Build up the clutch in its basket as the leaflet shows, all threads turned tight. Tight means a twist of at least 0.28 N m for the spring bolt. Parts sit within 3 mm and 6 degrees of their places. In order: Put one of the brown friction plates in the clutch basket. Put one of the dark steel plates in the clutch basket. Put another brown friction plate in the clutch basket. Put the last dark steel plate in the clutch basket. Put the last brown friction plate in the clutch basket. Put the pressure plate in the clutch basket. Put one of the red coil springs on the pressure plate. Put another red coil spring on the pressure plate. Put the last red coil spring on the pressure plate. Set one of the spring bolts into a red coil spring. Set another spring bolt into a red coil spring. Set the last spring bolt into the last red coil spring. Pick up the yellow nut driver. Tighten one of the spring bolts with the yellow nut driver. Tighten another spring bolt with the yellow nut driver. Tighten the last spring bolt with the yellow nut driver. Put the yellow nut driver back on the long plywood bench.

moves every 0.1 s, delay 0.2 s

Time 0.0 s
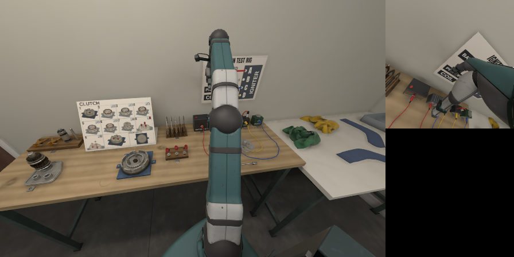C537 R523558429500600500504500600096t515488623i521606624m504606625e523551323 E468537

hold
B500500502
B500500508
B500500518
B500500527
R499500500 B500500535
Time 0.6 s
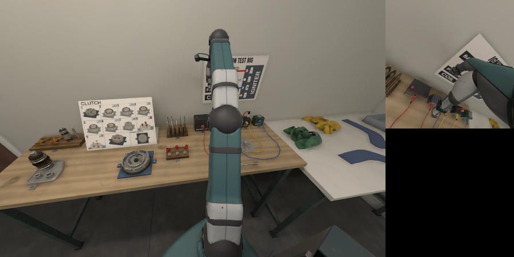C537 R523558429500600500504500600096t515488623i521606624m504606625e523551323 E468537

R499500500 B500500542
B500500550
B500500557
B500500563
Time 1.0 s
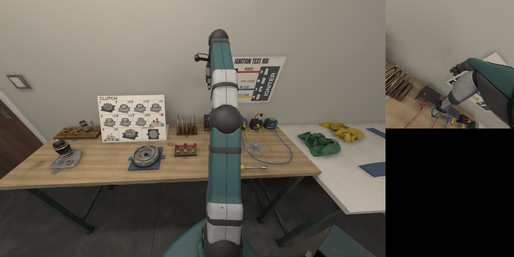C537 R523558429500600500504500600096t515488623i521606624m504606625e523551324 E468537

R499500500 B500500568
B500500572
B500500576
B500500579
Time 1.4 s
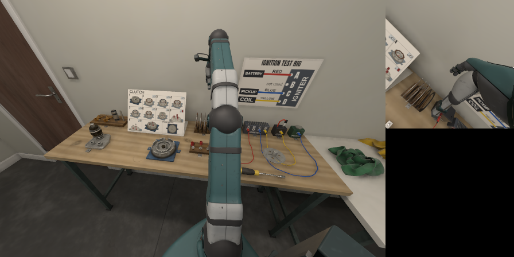C537 R523558429500600500504500600096t515488623i521606624m504606625e523551324 E468537

B500500582
B500500583
B500500583
B500500582
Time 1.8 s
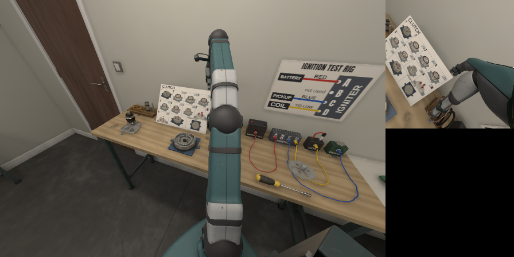C537 R523558429500600500504500600096t515488623i521606624m504606625e523551324 E468537

B500500580
B500500578
B500500575
B500500570
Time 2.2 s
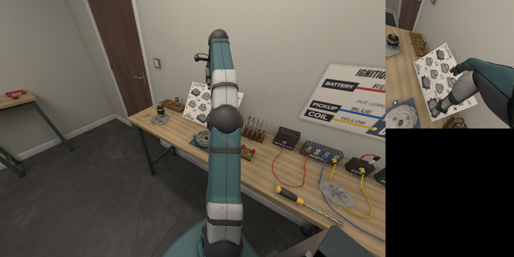C537 R523558429500600500504500600096t515488623i521606624m504606625e523551324 E468537

B500500565
B500500559
B500500552
B500500545
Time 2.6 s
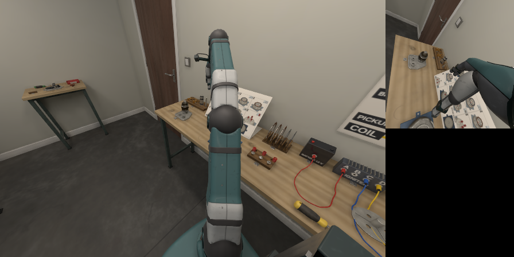C537 R523558429500600500504500600096t515488623i521606624m504606625e523551324 E468537

R501500500 B500500538
B500500529
B500500521
B500500512
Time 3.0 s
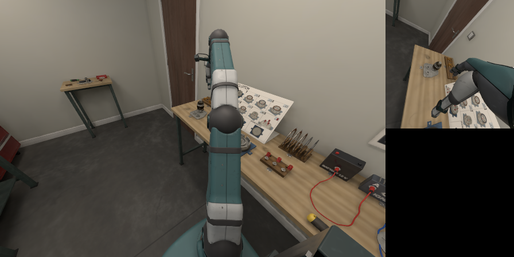C537 R523558429500600500504500600096t515488623i521606624m504606625e523551324 E468537

R501500500
hold
hold
hold
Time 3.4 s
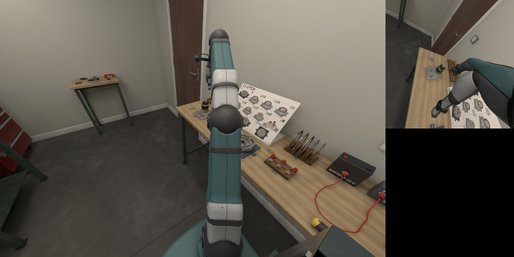C537 R524558429500600500504500600096t515488623i521606624m504606625e523551323 E468537

hold
B502500500
B507500500
B514500501
B521500501
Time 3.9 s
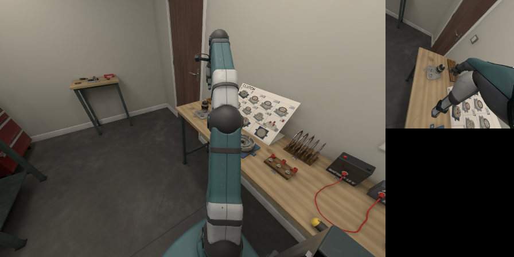C537 R523558429500600500504500600096t515488623i521606624m504606625e523551324 E468537

B528500501
B534500501
B540500501
B545500501
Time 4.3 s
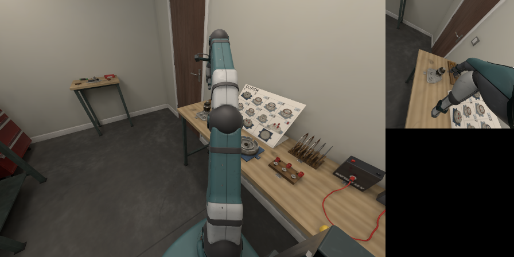C537 R523558429500600500504500600096t515488623i521606624m504606625e522551325 E468537

B550500501
B555500501
B559500501
B563500501
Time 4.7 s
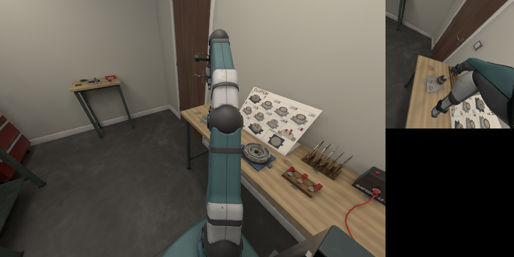C537 R523558429500600500504500600096t515488623i521606624m504606625e522551326 E468537

B567500501
B569500502
B571500502
B572500502
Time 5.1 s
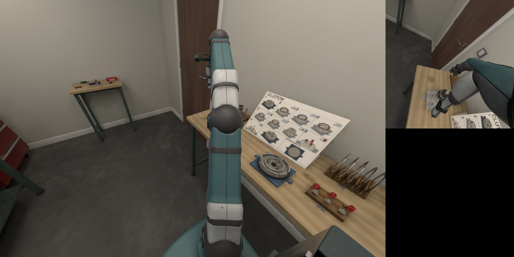C537 R523558429500600500504500600096t515488623i521606624m504606625e521551327 E468537

B573500501
B574500501
B573500502
B572500502
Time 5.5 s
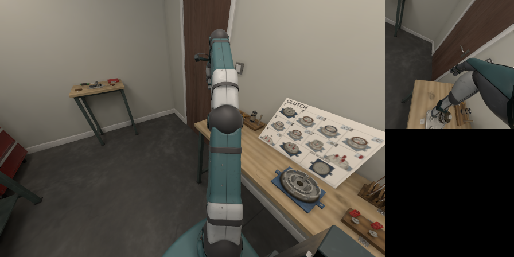C537 R524558429500600500504500600096t515488623i521606624m504606625e521551327 E468537

B570500502
B568500501
B564500501
B561500501
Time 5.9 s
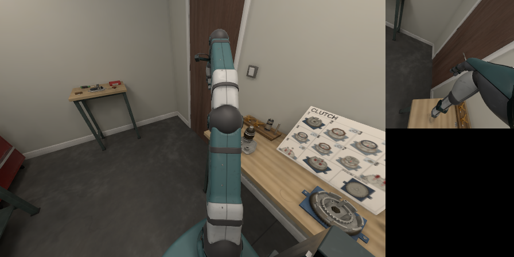C537 R524558429500600500504500600096t515488623i521606624m504606625e522551326 E468537

B557500502
B553500501
B548500501
B542500501
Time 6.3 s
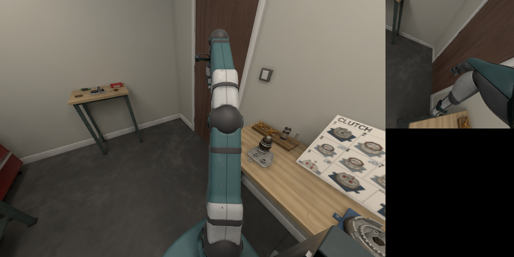C537 R524558429500600500504500600096t515488623i521606624m504606625e522551326 E468537

B537500501
B531500501
B524500500
B517500500
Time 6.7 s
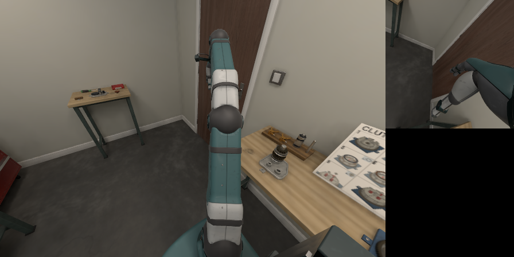C537 R524558429500600500504500600096t515488623i521606624m504606625e523551325 E468537

B511500500
hold
B501500497
B499500491
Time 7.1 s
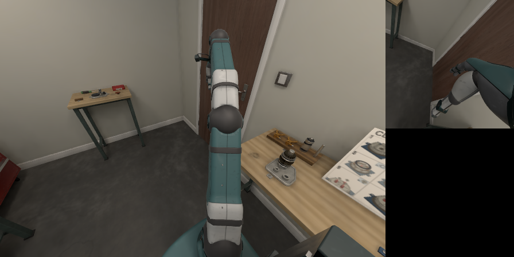C537 R524559429500600500504500600096t515488623i521606624m504606625e524551323 E468537

B500500483
B500500477
R501500500 B500500471
B500500466
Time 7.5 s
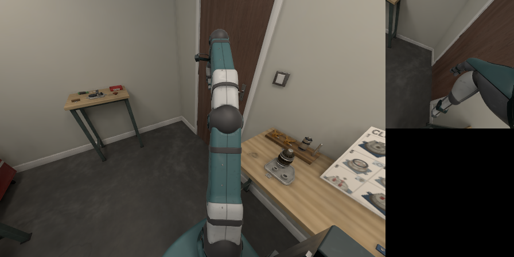C537 R524558429500600500504500600096t515488623i521606624m504606625e524551324 E468537

B500500460
B500500454
R501500500 B500500449
B500500444
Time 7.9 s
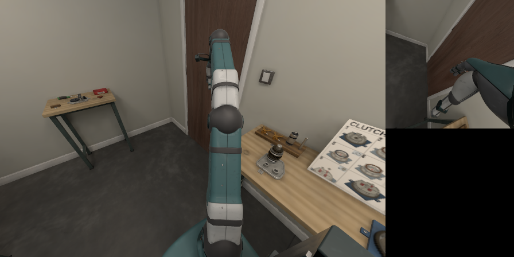C537 R524558429500600500504500600096t515488623i521606624m504606625e525551323 E468537

B500500439
B500500435
B500500431
R501500500 B500500427
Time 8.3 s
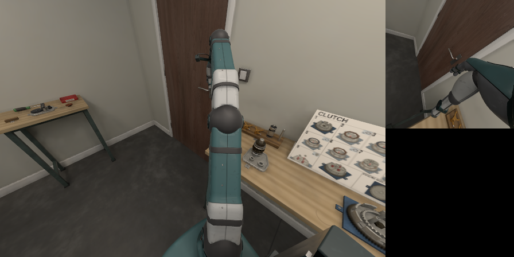C537 R524558429500600500504500600096t515488623i521606624m504606625e525551324 E468537

B500500424
B500500421
B500500419
B500500417
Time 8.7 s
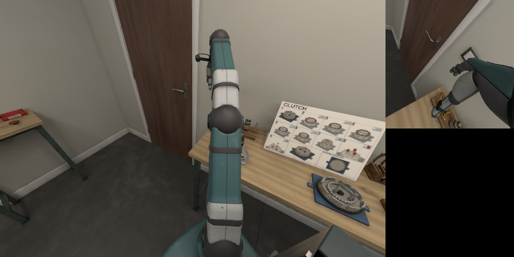C537 R524558429500600500504500600096t515488623i521606624m504606625e526551324 E468537

B500500416
B500500415
B500500414
B500500414
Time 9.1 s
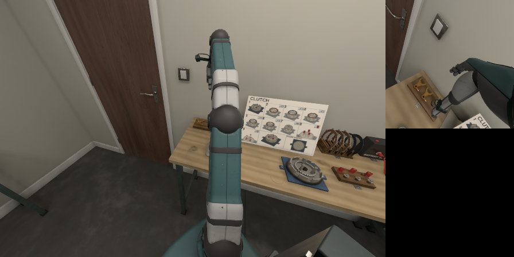C537 R524558429500600500504500600096t515488623i521606624m504606625e526551324 E468537

B500500414
B500500416
B500500418
B500500420
